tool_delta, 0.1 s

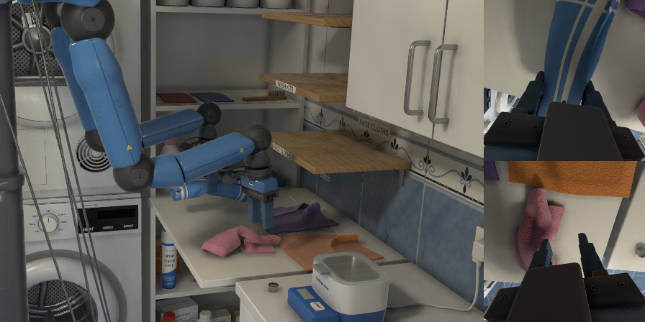R 72 580 1624, 10 99 4, 58 -2 -82, 44. L -87 585 1946, 0 100 0, 49 1 -87, 58. Base. Camera 677, 1 25 97, 100 -3 0

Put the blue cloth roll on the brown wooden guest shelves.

R500500500 L500503498500500516497 B500500500
